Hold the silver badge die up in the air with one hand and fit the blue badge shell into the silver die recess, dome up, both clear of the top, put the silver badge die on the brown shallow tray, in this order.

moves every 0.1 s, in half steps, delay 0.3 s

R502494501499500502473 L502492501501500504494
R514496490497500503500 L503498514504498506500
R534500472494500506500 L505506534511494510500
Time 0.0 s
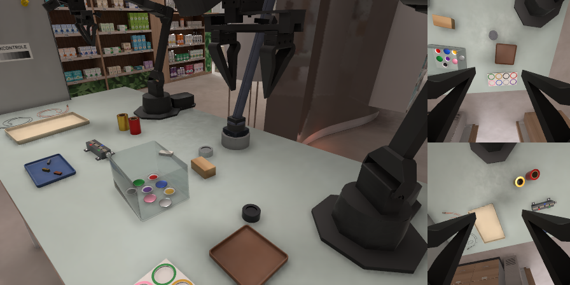C527 R386527497500600500563500422066 L511528348501600500562499422066

R552514444 L500524564521488512500
R566530417494496506500 L495542592529484513500
R577538398 L484562609537480509500
R586540386494494504500 L477578617539478503500
R589538377494494504500 L477586623540472500500
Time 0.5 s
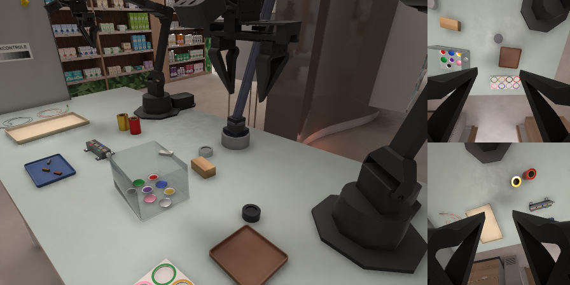C527 R390529492500600500562500421039 L510532354499600506566505425060

R590538369493494502500 L479590629541468493500
R589534366493494502500 L479596630540462489500
R589530366490494503500 L478598632540458484500
R589528366490494503500 L477600630538452482500
R588534368490494503500 L477600630537448481500
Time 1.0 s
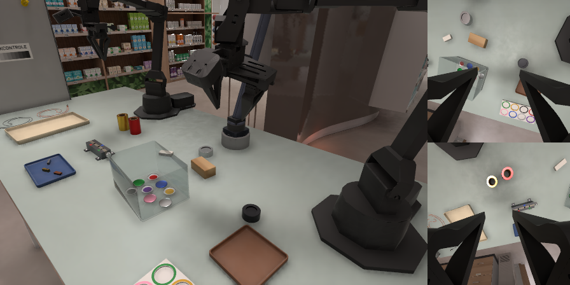C527 R406537471498600496563498422039 L505548376495595530578523442060

R589538366489494500500 L478600626533446478500
R589540364489496500500 L479600622530442475500
R590538362489496500500 L480600620527440472500
R590538362490496498500 L479598622523440470500
R591538365490494498500 L479592618520444473500
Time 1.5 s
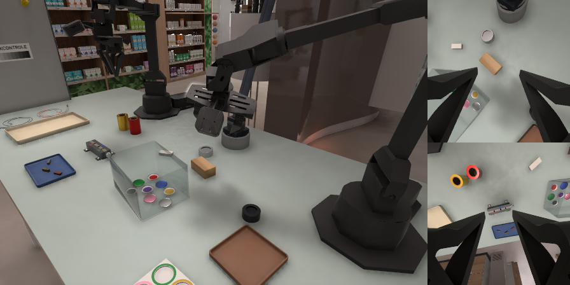C527 R423544447497600492565496424039 L500567400492586550595523477060

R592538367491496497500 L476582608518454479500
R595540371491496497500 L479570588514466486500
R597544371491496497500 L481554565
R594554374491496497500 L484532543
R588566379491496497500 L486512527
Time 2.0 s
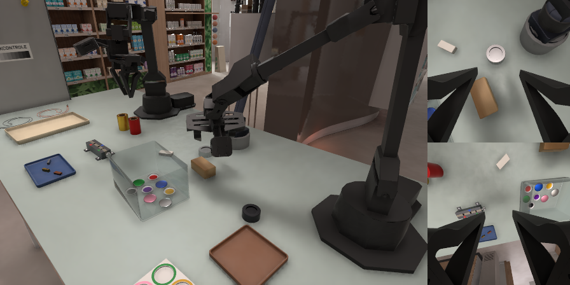C527 R440553422499599488566492425039 L496585422486580559599506516060

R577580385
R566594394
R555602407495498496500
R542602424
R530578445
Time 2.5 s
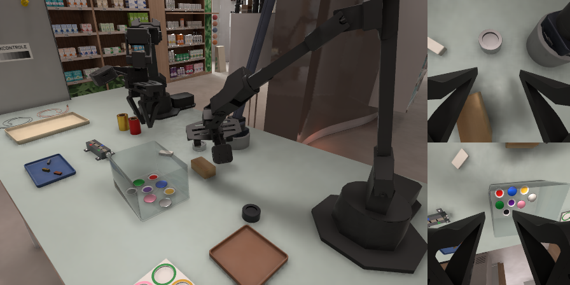C527 R457567400500599485567489427039 L494592428485579559598502522060

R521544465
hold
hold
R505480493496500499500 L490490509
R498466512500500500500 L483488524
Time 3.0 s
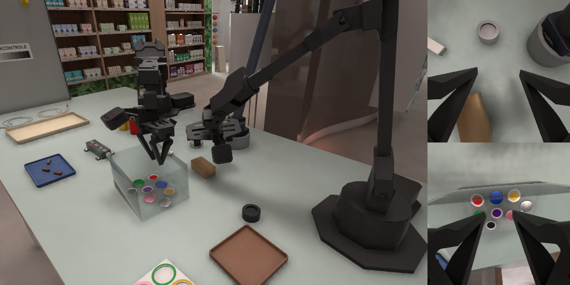C527 R463586389501599486568489427039 L494592428485579559598502522060

R490454533506498500500 L474488542501502503500
R486452550511498500500 L463486561501504503500
R485440554511498500500 L456484576
R489430547 L453488577499506502500
R496436541 L457494574
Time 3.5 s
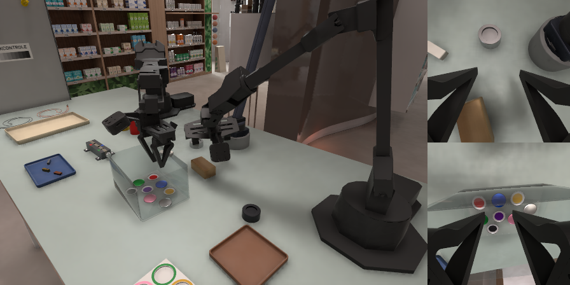C527 R463588392501600491568493427039 L492592430485579559598502522060

R502440537 L467502562
R503444527 L476506549503500503500
R502456505490500498500 L486504533503500503500
R499468478492500499500
R501474451 L491490514
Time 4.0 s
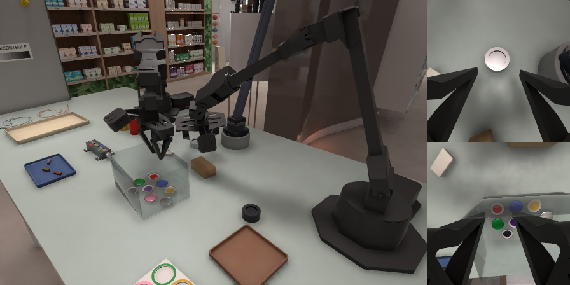C527 R461587402500600499568499427039 L485593443487580559598502519060

R503490433492500497500
R502506435
R503506444
R501498462
R501494479496500501500
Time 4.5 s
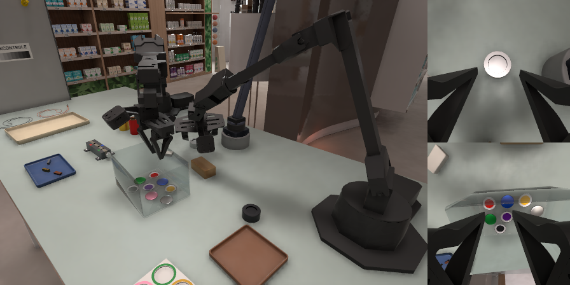C527 R462586396500600496568497427039 L484594445487580559598502519060

R500488489
hold
hold
R504502495500500500500 L488494515500504506500
R509522499503500503500 L486502522498506510500
R511534500 L485510529
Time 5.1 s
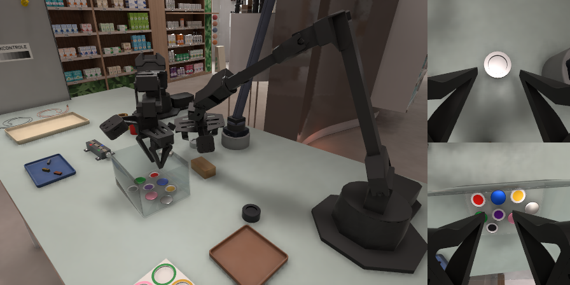C527 R462588391500600496568497427039 L484594445487580559598502519060

R514530497501498504500 L487514531502504507500
R515522495500498506500 L489514530
R512520496 L488512528
R510512497501500504500 L490504522
R506498496 L490496516
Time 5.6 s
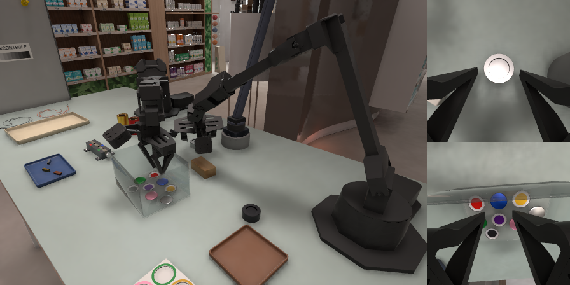C527 R463594391499600500568501427039 L483597447486580558598505517060

hold
hold
R500504506504500499500 L492486510503500503460
R496524518513500500500 L493486508503500503460
R495532519515500499500 L493486508503500503460
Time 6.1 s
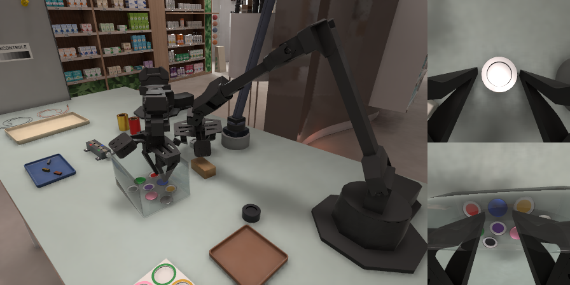C527 R464599391496600502569504427039 L483601450486580558599505516060

R493524512511500498500 L493486508503500503460
R494518506 L493486508503500503490
R496522501504498495500 L493486508503500503490
R500512487497492486500 L493486508503500503490
R504502476492484476500
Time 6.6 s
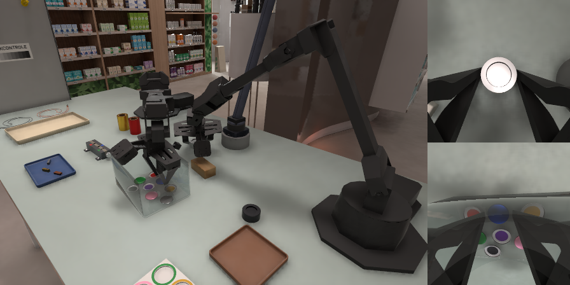C527 R464603393496600507569508428039 L482601450486580558599505516048

R505502474489486477500
R503504480493492485488
hold
hold
hold
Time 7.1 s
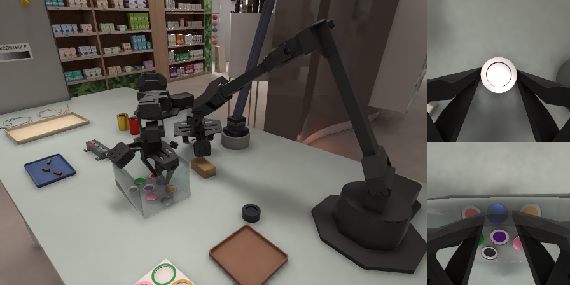C527 R464602392505600506573500431039 L482601450486580558599505516048

hold
hold
R497506497500500500508
hold
hold
R498500495498500499500
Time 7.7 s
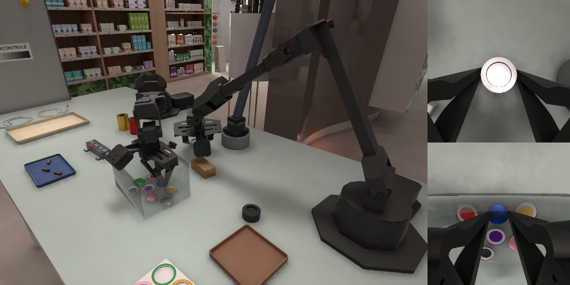C527 R465603390508600504574497433027 L482601450486580558599505516048

R497492497498500499500
R496468492494500498500
R497456490491500497500
hold
R497456490
hold
R497458490492500499491
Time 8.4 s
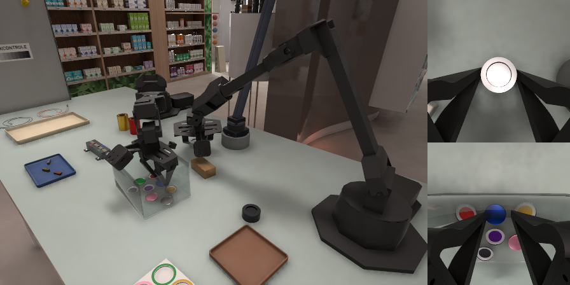C527 R465603390509600504574496433035 L482601450486580558599505516048

hold
hold
hold
R499456491
hold
hold
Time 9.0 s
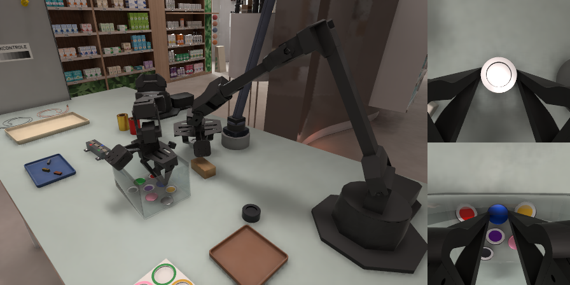C527 R465602390509600504574496433026 L482601450486580558599505516048

R500434489486504503500
R502410490482506508512
R498388499479510512500
R495370509477510511500
R494354517474508508500
R488362532
R489384543480502501500
R489406549
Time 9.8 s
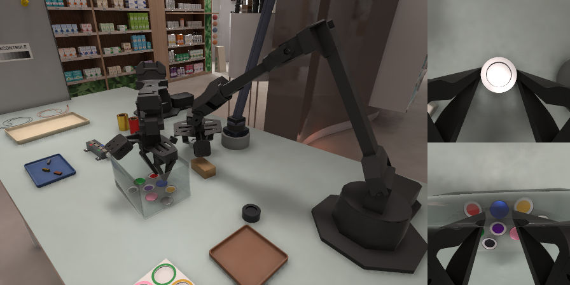C527 R463597391502600501571499430038 L482601450486580558599505516048

R491428548487500500500
R495440545
R497448539
R500450530
R500460506490500498500
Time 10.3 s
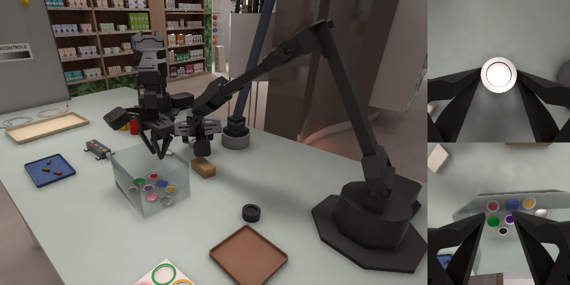C527 R461587400500600496570497429038 L482601450486580558599505516048

R501470479492500499500
R504478453494500500500
R507490434
R506506436
R503504444
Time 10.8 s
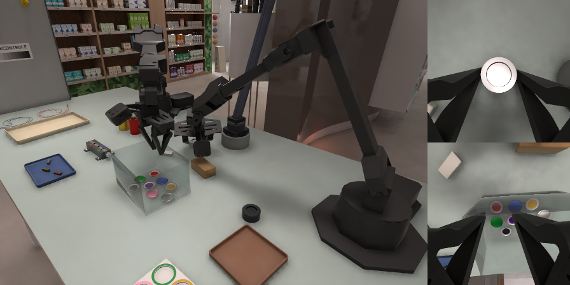C527 R460585403500600495570496429038 L482601450486580558599505516048

R500496460
R498490476
hold
hold
R502506494499500502500
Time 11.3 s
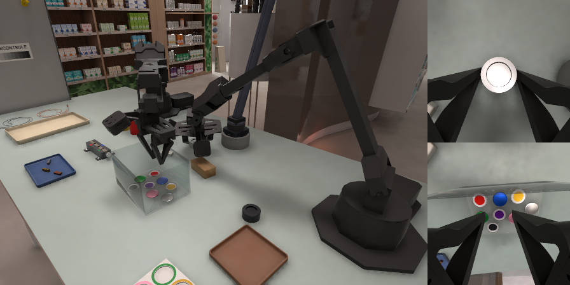C527 R462588393500600495570497429038 L482601450486580558599505516048

R506528496503500503500
R506548496505500504500
R507552498505500504500
R507546498
R505536498
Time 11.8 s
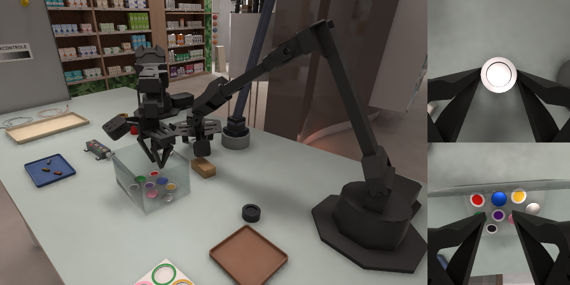C527 R462591393499600497570499429038 L482601450486580558599505516048

R504524499497500501500
hold
hold
hold
R504498499
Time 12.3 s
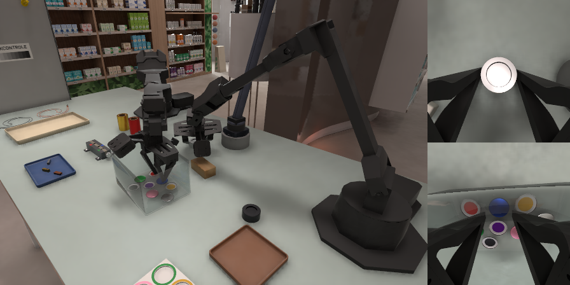C527 R463601393497600500570502429038 L482601450486580558599505516048

R504508499
R506512500
R505506498
R504506499
R504506499
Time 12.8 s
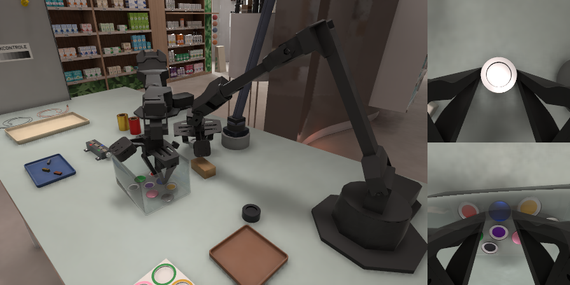C527 R463603394497600500570502429037 L482601450486580558599505516048

R503508497500496494500
R502510494500494487500
R502512494500494487500
R503512497500496489489
hold
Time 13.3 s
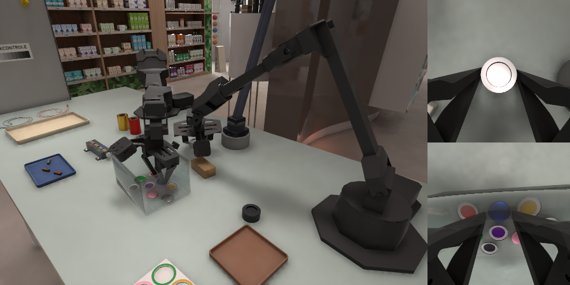C527 R463603393498600499571500429037 L482601450486580558599505516048

hold
hold
R499512502502500501500
hold
R499512502502500501490
hold
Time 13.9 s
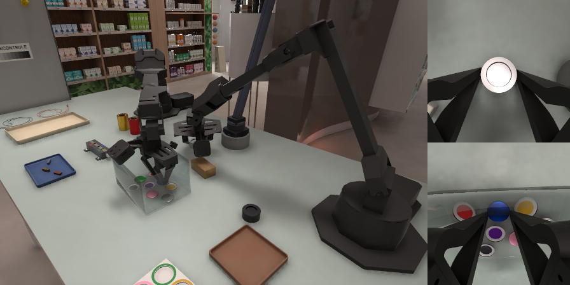C527 R463603393504600498572496431031 L482601450486580558599505516048

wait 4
R501480498501500503500 L492436505505500508500
R502446494500500506500 L492392497509496510500
R501398492495500507500 L507374469509486510500
R503356491486500503500 L524366434509474512500
R503338497481500500500 L540382402507464509500
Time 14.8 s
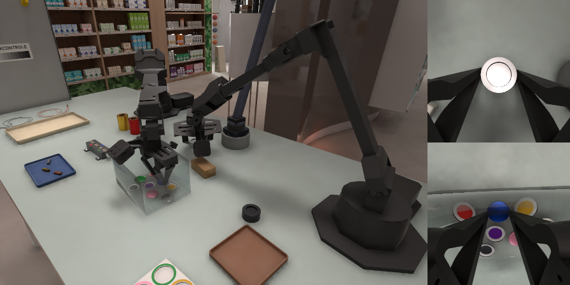C527 R463603393504600498572496431031 L482601450486580558598505517048

R506328502478498496500 L547400381505458508500
R515306501468488495500 L548412373505456508500
R526306503461474490500 L548418366505454508500
R542334509459452490500 L551424365507454509500
R555368513461434490500 L551430363507454509500
